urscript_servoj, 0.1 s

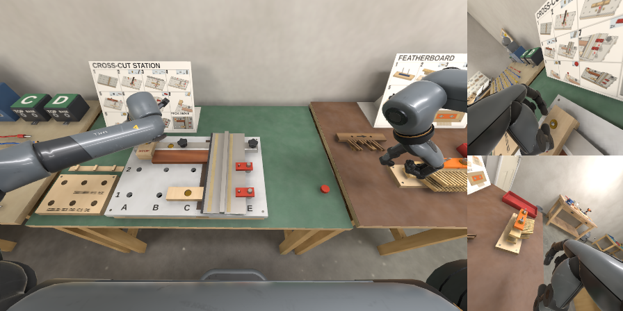R joints 110 102 -125 109 -103 95 -44, 402 -466 196, -1 -1 -100, -40 -92 1, 22, tips 17 20 108, 26 73 109, 6 44 75, -13 40 67. L joints 48 66 -65 105 42 -95 120, 585 346 110, -1 2 -100, -36 -93 -1, 7, tips 17 -29 107, 25 -60 109, 6 -44 68, -13 -42 60. Torso joints 698. Base. Head 0 53. Camera 125 0 625, 60 0 -80, 0 -100 0
servoj([1.9229, 1.7723, -2.1900, 1.8972, -1.7983, 1.6639, -0.7665]) # right
rq_move(196) # right
set_thumb([0.017, 0.020, 0.108]) # right
set_index([0.026, 0.073, 0.109]) # right
set_middle([0.006, 0.044, 0.075]) # right
set_ring([-0.013, 0.040, 0.067]) # right
servoj([0.8464, 1.1541, -1.1346, 1.8303, 0.7247, -1.6643, 2.0954]) # left
rq_move(237) # left
set_thumb([0.017, -0.029, 0.107]) # left
set_index([0.025, -0.060, 0.109]) # left
set_middle([0.006, -0.044, 0.068]) # left
set_ring([-0.013, -0.042, 0.060]) # left
set_torso([0.698])
set_base([0.000, 0.000, 0.0000])
set_head([0.0015, 0.9251])

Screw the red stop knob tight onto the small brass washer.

set_thumb([0.017, 0.019, 0.108]) # right
set_index([0.027, 0.073, 0.108]) # right
set_ring([-0.013, 0.040, 0.066]) # right
servoj([0.8807, 1.1917, -1.0799, 1.8763, 0.7790, -1.7282, 2.0612]) # left
rq_move(218) # left
set_thumb([0.018, -0.026, 0.108]) # left
set_index([0.026, -0.067, 0.109]) # left
set_middle([0.006, -0.044, 0.073]) # left
set_ring([-0.013, -0.041, 0.064]) # left
set_base([0.000, 0.000, -0.0002])
set_head([0.0036, 0.9255])
